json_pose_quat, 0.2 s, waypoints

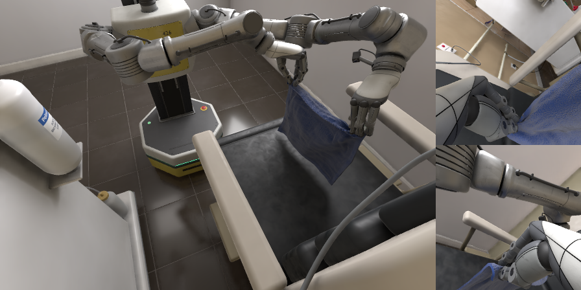R 546 384 859, 28 24 -93, 41 85 34, 0, tips 17 39 135, 25 55 136, 6 54 136, -11 51 132. L 800 421 859, 39 -4 -92, -38 90 -20, 0, tips 17 -42 135, 26 -54 136, 6 -55 137, -11 -51 131. Camera 1044 -33 1299, -59 16 -79, 32 94 -5
{"right": {"position": [0.546, 0.384, 0.859], "rotation": [0.109, 0.230, 0.955, 0.153], "gripper": 0.000, "thumb": [0.017, 0.039, 0.135], "index": [0.025, 0.055, 0.136], "middle": [0.006, 0.054, 0.136], "ring": [-0.011, 0.051, 0.132]}, "left": {"position": [0.800, 0.421, 0.859], "rotation": [0.188, -0.211, 0.957, -0.065], "gripper": 0.000, "thumb": [0.017, -0.042, 0.135], "index": [0.026, -0.054, 0.136], "middle": [0.006, -0.055, 0.137], "ring": [-0.011, -0.051, 0.131]}}

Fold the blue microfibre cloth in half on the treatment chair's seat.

{"right": {"position": [0.551, 0.359, 0.845], "rotation": [0.110, 0.225, 0.957, 0.147], "thumb": [0.019, 0.058, 0.129], "index": [0.023, 0.044, 0.132], "middle": [0.006, 0.046, 0.133]}, "left": {"position": [0.803, 0.395, 0.846], "rotation": [0.182, -0.205, 0.960, -0.053], "thumb": [0.019, -0.061, 0.129], "index": [0.023, -0.044, 0.131], "middle": [0.006, -0.046, 0.133], "ring": [-0.011, -0.052, 0.131]}}
